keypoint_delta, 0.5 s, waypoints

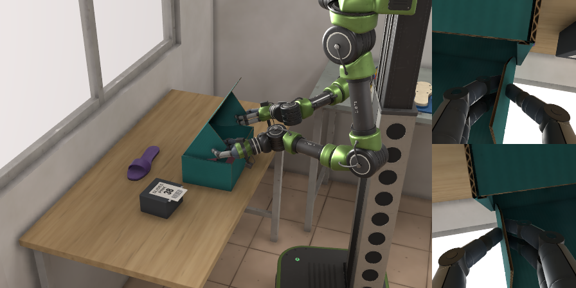R 89 1096 2028, -93 32 18, -21 -7 -97, 0, tips 0 -8 144, 12 6 146, -12 6 146. L -4 1092 1781, -82 31 48, -48 6 -87, 0, tips 0 9 144, 12 -6 145, -12 -6 145. Base. Camera 1255, 0 51 86, 100 0 0

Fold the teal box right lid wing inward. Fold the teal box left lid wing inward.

R503504501498496498498496498t500504498i500496498m500497498 L502510499500496502500496502t500485493i500516492m500509496 B500499500
